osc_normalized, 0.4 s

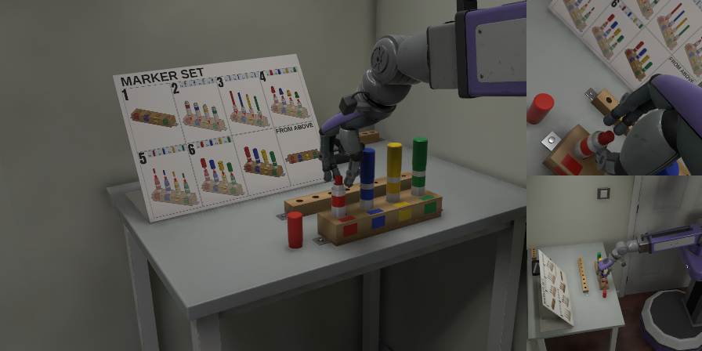R 670 44 110, 0 0 -100, 98 18 0, 25, tips 15 28 122, 24 70 123, 6 67 123, -8 31 77, -18 32 68. Base. Camera -84 503 425, 87 -37 -33, -40 -91 -5

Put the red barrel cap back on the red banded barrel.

[-0.002, 0.003, 0.032, 0.000, 0.000, 0.000, 0.39, -0.001, -0.019, 0.000, 0.000, 0.007, 0.000, 0.000, 0.018, 0.000, 0.000, 0.000, 0.000, -0.001, -0.001, 0.013, 0.000, 0.000, 0.000]
